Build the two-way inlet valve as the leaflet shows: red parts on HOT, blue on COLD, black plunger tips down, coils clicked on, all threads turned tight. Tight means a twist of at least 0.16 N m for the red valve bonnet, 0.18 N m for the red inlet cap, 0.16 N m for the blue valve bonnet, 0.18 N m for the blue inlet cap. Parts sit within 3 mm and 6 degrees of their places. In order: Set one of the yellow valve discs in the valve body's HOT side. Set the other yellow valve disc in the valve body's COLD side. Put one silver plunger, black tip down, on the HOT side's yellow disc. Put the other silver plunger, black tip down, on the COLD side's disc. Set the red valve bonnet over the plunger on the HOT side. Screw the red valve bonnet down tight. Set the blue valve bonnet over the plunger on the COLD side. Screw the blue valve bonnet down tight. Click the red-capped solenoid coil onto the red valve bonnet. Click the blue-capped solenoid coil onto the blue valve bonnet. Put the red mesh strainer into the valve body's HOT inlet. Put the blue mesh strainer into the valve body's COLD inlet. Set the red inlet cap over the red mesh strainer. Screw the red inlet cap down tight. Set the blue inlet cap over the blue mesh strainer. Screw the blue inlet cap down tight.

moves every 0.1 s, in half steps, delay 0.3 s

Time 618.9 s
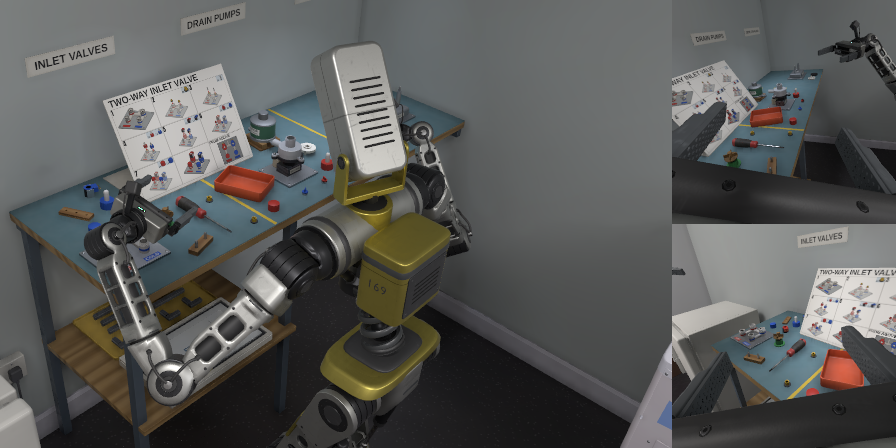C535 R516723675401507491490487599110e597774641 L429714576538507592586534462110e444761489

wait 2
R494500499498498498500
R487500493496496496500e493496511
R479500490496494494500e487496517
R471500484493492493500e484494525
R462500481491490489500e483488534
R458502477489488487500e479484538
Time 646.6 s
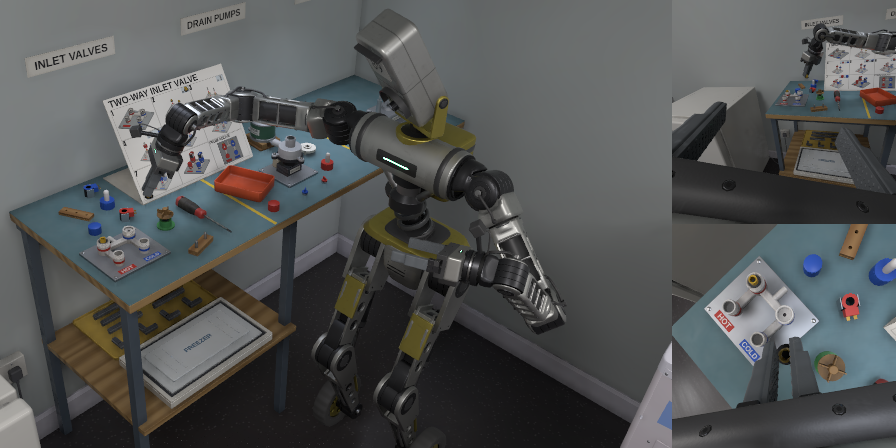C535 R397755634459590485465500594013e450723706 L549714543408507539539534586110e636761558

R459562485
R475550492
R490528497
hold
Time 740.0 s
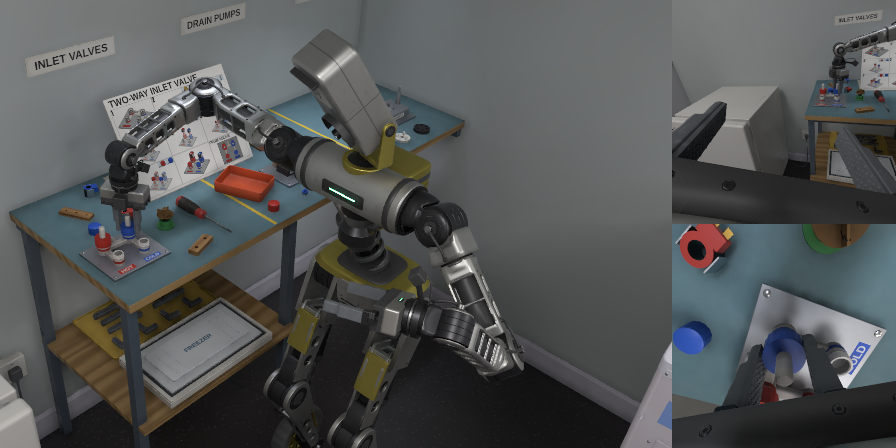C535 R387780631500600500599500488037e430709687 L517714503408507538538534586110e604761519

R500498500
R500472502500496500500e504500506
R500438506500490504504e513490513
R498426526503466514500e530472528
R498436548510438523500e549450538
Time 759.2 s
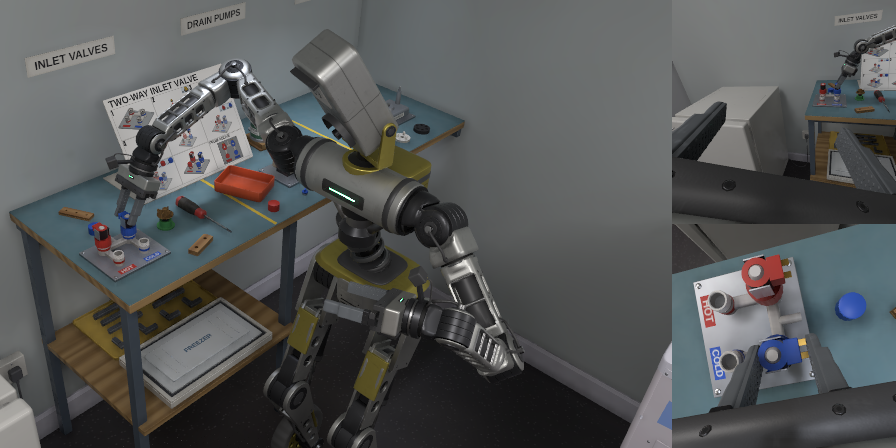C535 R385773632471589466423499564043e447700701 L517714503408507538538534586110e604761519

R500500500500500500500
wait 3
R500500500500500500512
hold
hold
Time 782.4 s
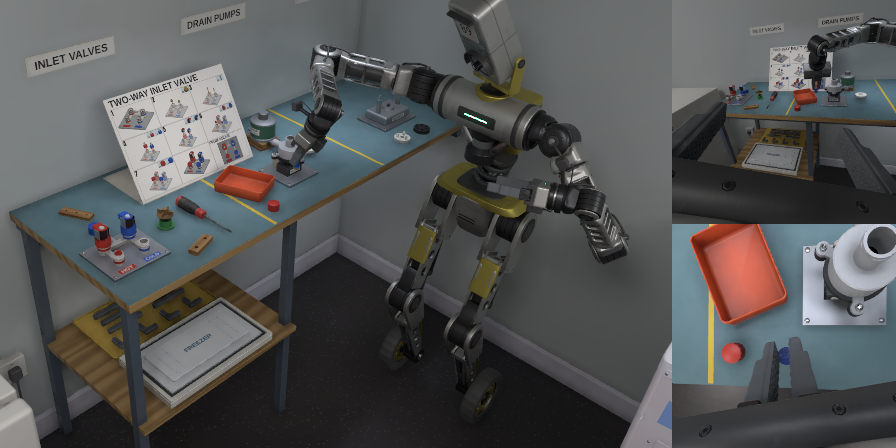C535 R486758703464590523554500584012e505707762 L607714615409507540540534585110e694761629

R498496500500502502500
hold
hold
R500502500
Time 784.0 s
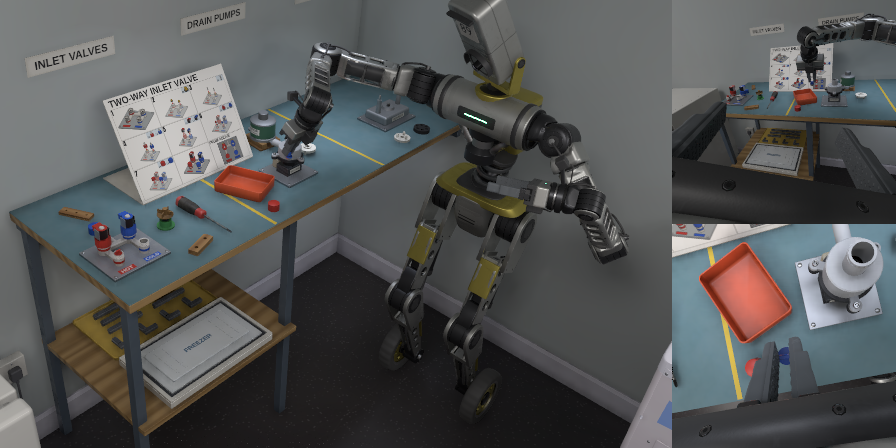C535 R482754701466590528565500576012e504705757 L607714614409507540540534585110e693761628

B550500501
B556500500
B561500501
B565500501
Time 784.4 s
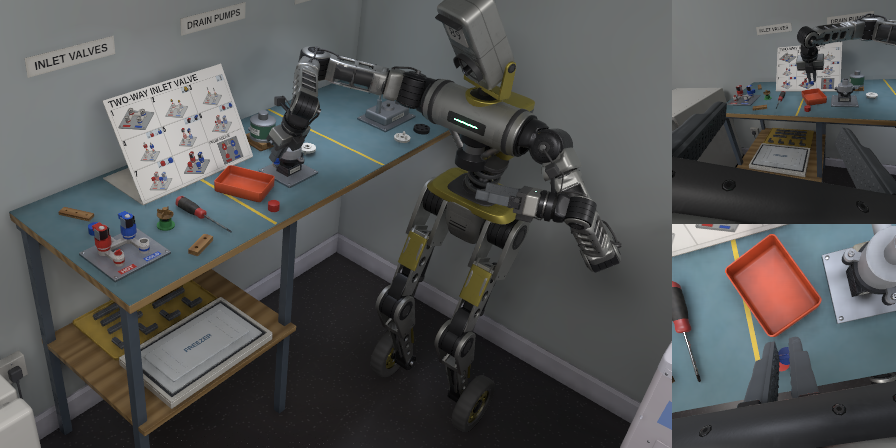C535 R471754688466590528564500577012e491705742 L596714601408507540539534586110e681761613

B568500501
B570500501
B570500501
B569500501
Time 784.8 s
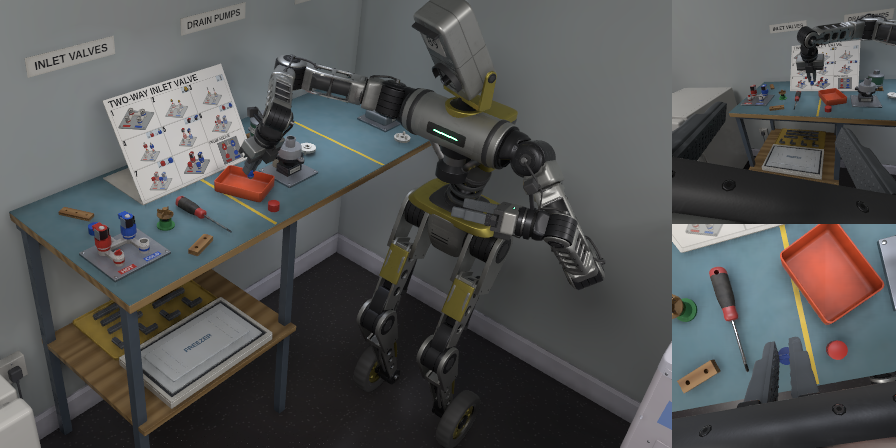C535 R456754670466590528564500577012e478705726 L581714583408507539539534586110e668761598

B567500501
B564500501
B560500500
B554500500
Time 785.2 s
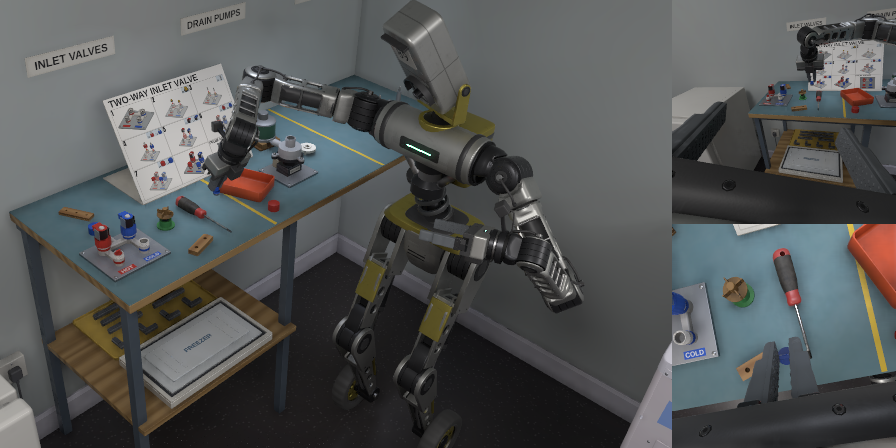C535 R437754646466590528564500577012e458705703 L562714560408507539539533586110e649761575

B548500501
B540500501
B532500500
B524500500
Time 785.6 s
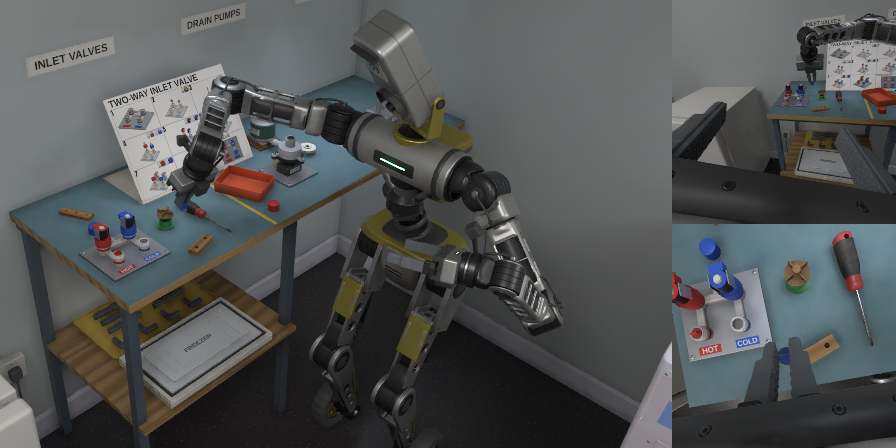C535 R420754626466590528564500577012e442705682 L545714539408507539539533586110e632761554

B515500500
hold
hold
hold
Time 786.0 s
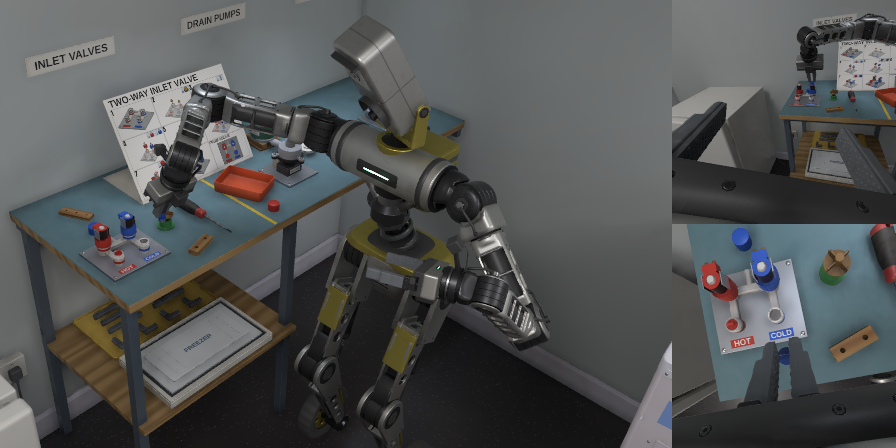C535 R410754613466590528564500577012e431705670 L535714527408507539539533586110e622761542

hold
hold
hold
hold
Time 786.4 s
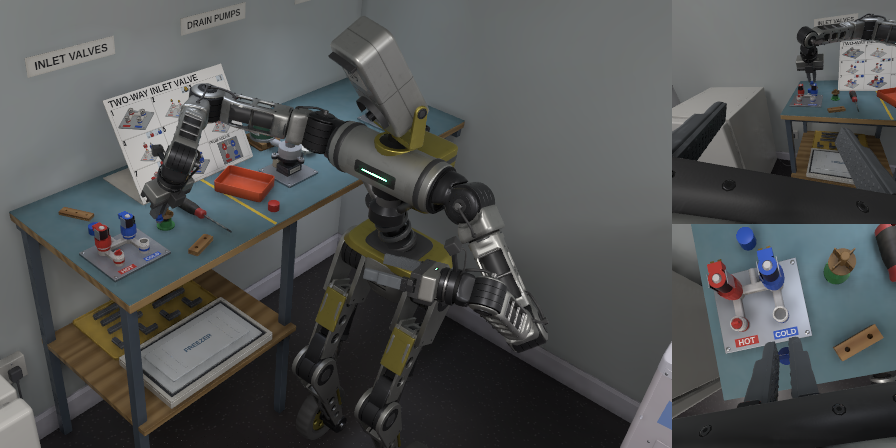C535 R410754613466590528564500577012e431705670 L535714527408507539539534586110e622761542

R481524514
R460550527
R449568536
R449568534
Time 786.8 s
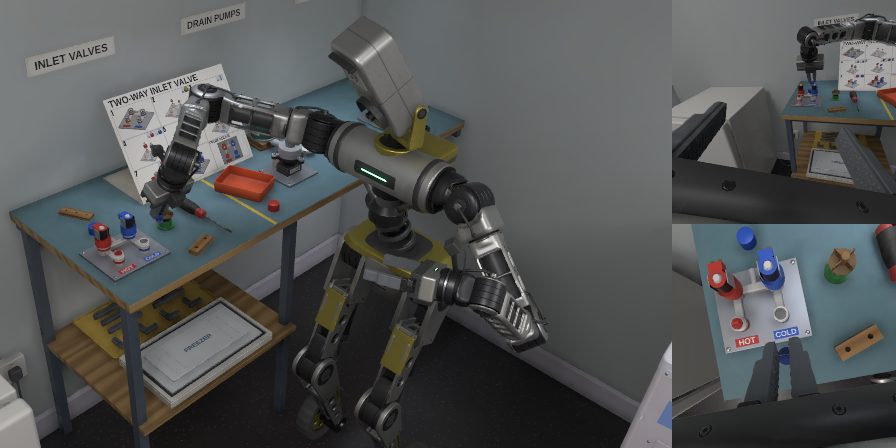C535 R410754613466590528564500577012e431705670 L535714527408507539539534586110e622761542

R462560527
R475546516
R489526507
hold
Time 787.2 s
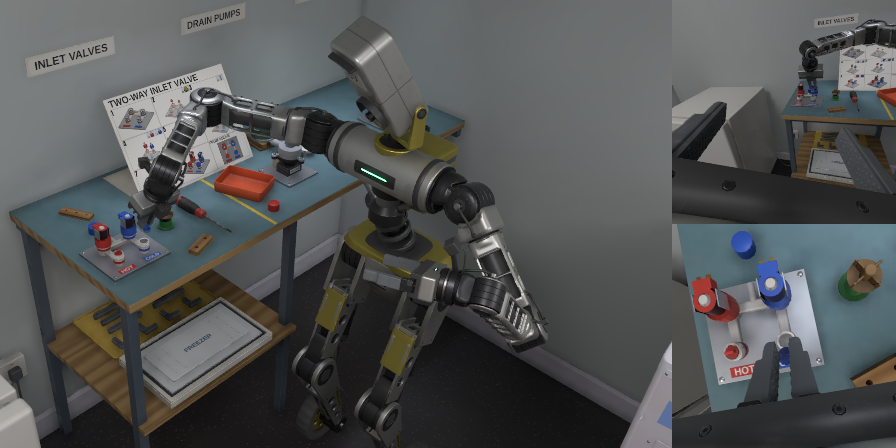C535 R399768621466590529564500577012e431710675 L535714527408507539539534586110e622761542

hold
hold
hold
hold
R502498500
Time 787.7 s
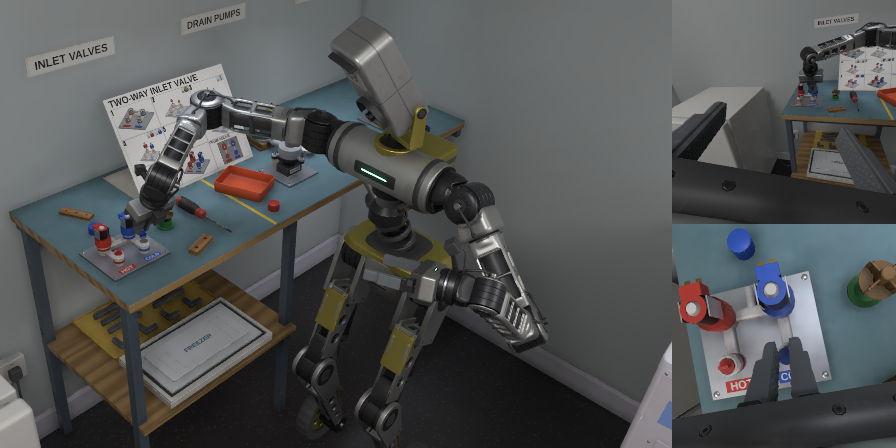C535 R397773622466590528564500577012e431712676 L535714527408507539539534586110e622761542

hold
R500498500
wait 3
R500506502
R500514502
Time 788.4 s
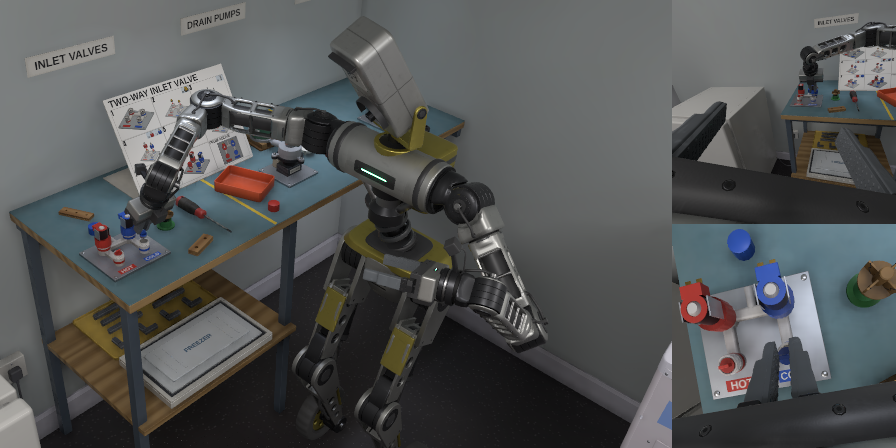C535 R397772622466590528564500577012e431712676 L535714527408507539539534586110e622761542

R500520502
R500520500
R500520498
R500518500
R500512500
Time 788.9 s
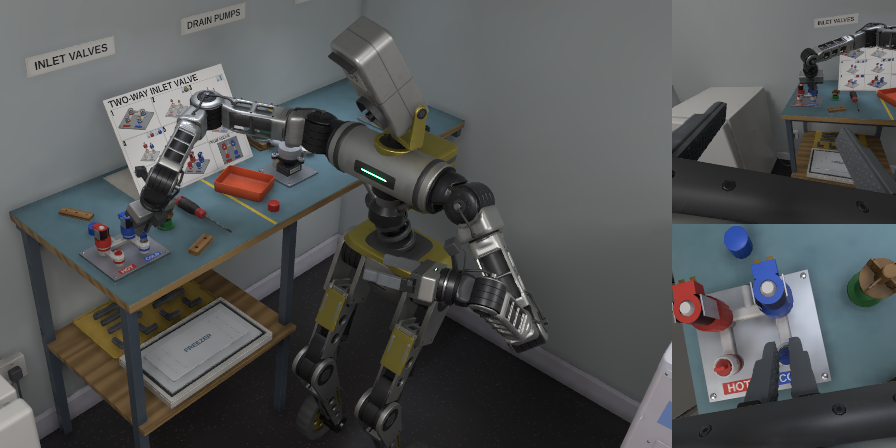C535 R397775622466590528564500577012e431713676 L535714527408507539539534586110e622761542

hold
hold
hold
R500502500500500498511
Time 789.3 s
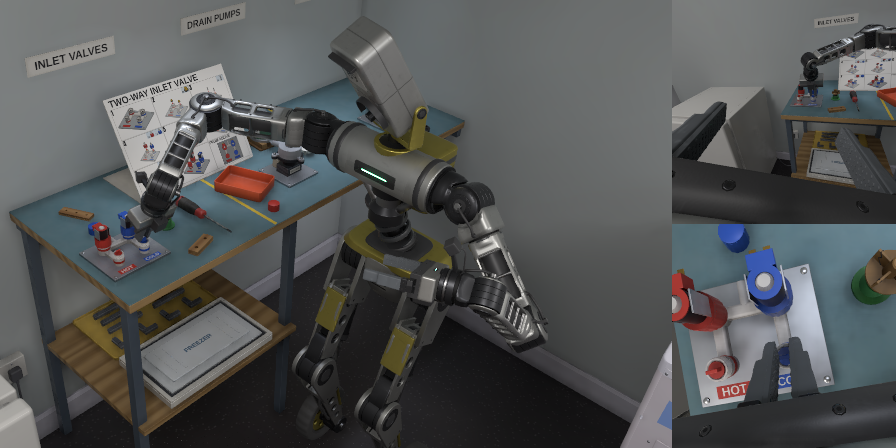C535 R397778622466589528564500577012e431714675 L535714527408507539539534586110e622761542

hold
hold
hold
R502480500498500500500
R506446498496498500500
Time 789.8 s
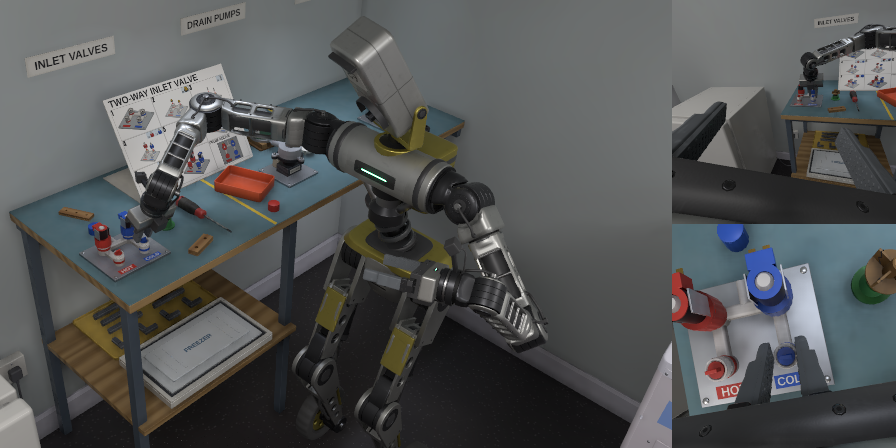C535 R397779622466590528564499577023e431714675 L535714527408507539539534586110e622761542

R525426492488488501531
R553428484476472500500
R574438478466462499500
R582444473462458501500
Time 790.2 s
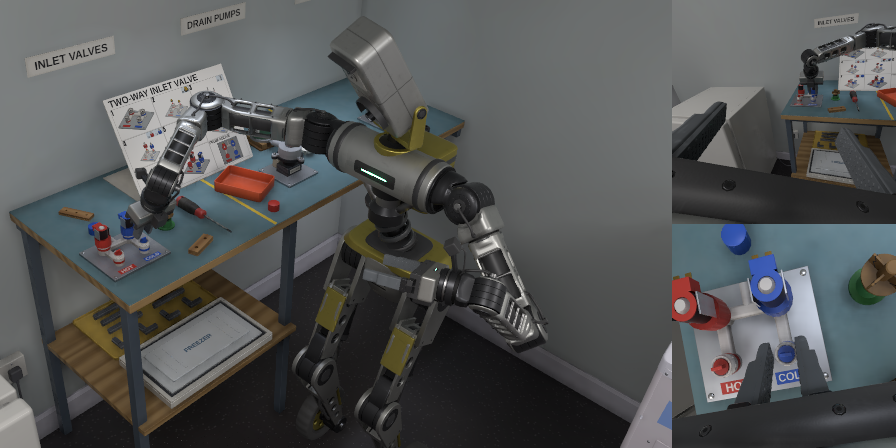C535 R399771622466590525562502578023e432712679 L535714527408507539539533586110e622761542

R574454474466460505500
R561464481474468506500
R539476487482480503500
R518490495
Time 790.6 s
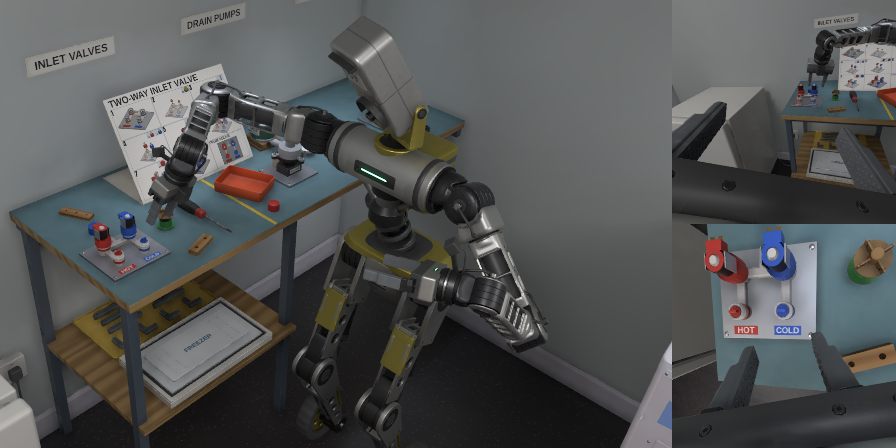C535 R414758617462592493539523589054e437712694 L535714527408507539539534586110e622761542

hold
hold
R500502500500500500500
hold
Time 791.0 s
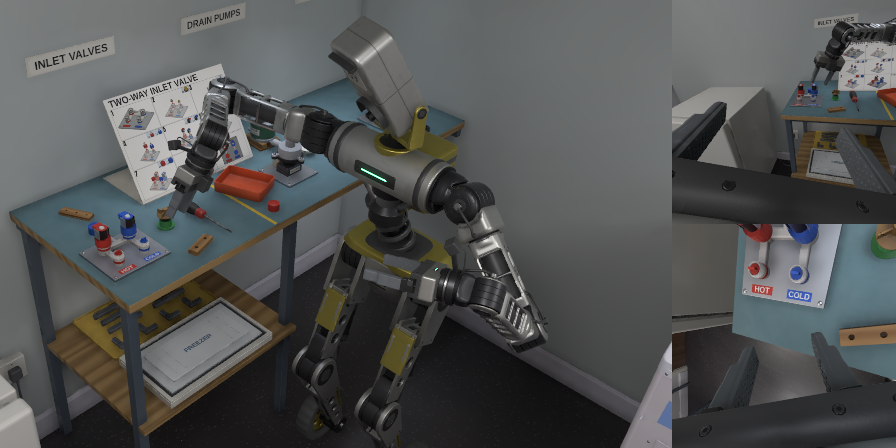C535 R421754615462590478527533590054e439713698 L535714527408507539539534586110e622761542

R500500500
B497500500
B490500500
B479500500
B468500500
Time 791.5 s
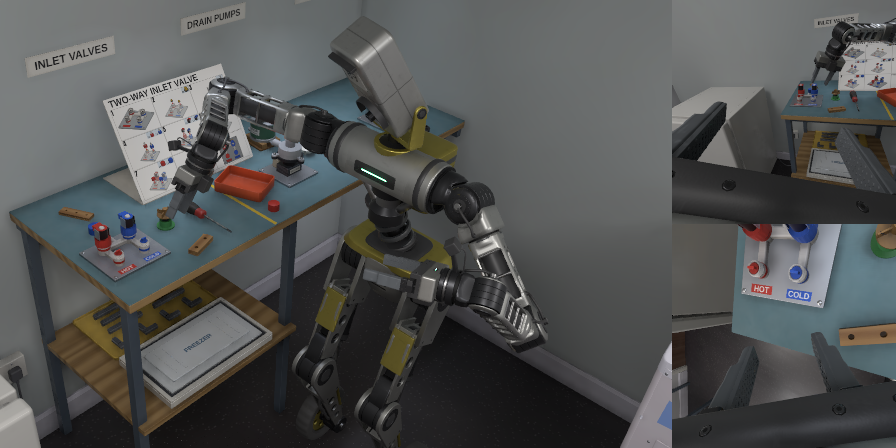C535 R421754615462590478527533590054e439713698 L535714527408507539539534586110e622761542

B458500500
B450500500
B444500500
B438500500
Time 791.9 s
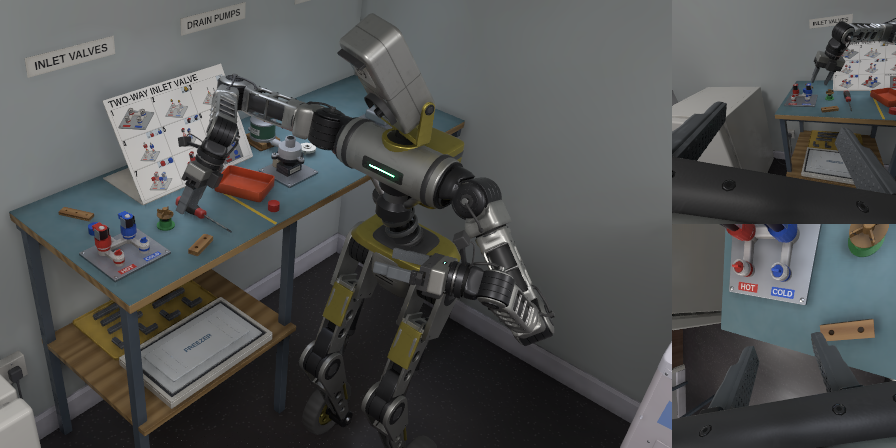C535 R429754625462590478527533590054e447713708 L543714537408507539539533586110e630761552

R500500500 B434500499
B432500499
B433500500
B435500500
